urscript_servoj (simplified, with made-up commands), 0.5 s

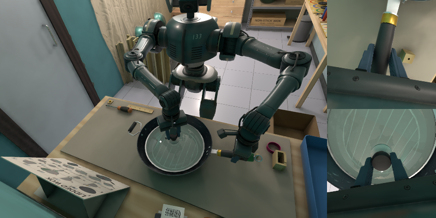R joints 92 -8 -97 52 -83 86 -161, 527 77 130, 0 0 -100, 64 -77 0, 35. L joints 98 52 -108 78 -76 77 -67, 528 336 110, -1 -12 -99, -100 0 1, 30. Torso joints 352. Base. Camera 951 280 748, -63 -35 -69, -39 91 -10
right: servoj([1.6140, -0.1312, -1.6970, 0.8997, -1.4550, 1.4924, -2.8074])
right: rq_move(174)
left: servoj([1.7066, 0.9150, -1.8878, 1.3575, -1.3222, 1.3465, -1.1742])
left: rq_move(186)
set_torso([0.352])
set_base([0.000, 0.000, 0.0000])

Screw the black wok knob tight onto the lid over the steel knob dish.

right: servoj([1.5972, -0.1363, -1.7146, 0.8927, -1.4602, 1.4710, -2.4593])
right: rq_move(255)
left: servoj([1.7050, 0.9121, -1.8870, 1.3513, -1.3199, 1.3470, -1.1785])
left: rq_move(197)
set_base([0.000, 0.000, 0.0001])
